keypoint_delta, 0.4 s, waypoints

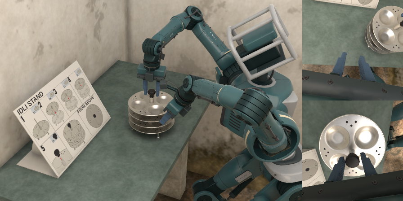R 4 915 1468, 0 100 0, 97 0 -24, 40. L 56 893 1249, -43 86 27, 53 0 85, 32. Base. Camera 1090, 0 55 84, 100 0 0

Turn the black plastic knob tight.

R499500500502500468500500533 L500500500 B500500500
